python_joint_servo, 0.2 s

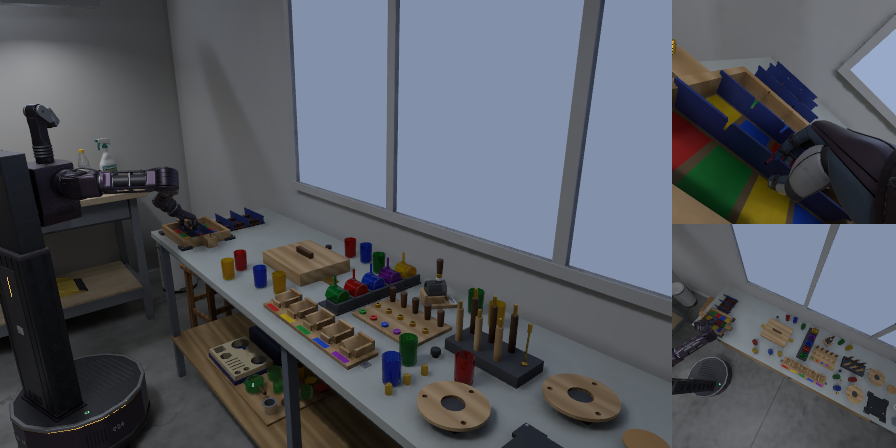R joints 93 49 -123 115 32 -67 111, 512 -206 37, 8 0 -100, 93 -37 8, 16, tips 12 25 104, 21 54 106, 6 54 105, -9 34 51, -17 31 48. Torso joints 629. Base. Camera -848 -1919 732, 79 53 -31, 55 -83 -2
arm.servo_j([1.629, 0.859, -2.150, 2.001, 0.565, -1.174, 1.933])
arm.gripper.move(0.016)
arm.move_thumb(0.012, 0.025, 0.104)
arm.move_index(0.021, 0.054, 0.106)
arm.move_middle(0.006, 0.054, 0.105)
arm.move_ring(-0.009, 0.034, 0.051)
arm.move_little(-0.017, 0.031, 0.048)
torso.move(0.629)
base.move(0.000, 0.000, 0.000)

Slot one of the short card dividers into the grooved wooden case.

arm.servo_j([1.630, 0.859, -2.149, 2.002, 0.565, -1.174, 1.933])
arm.gripper.move(0.020)
arm.move_thumb(0.012, 0.022, 0.104)
arm.move_index(0.020, 0.056, 0.105)
arm.move_middle(0.005, 0.056, 0.105)
arm.move_ring(-0.009, 0.034, 0.053)
arm.move_little(-0.018, 0.032, 0.049)
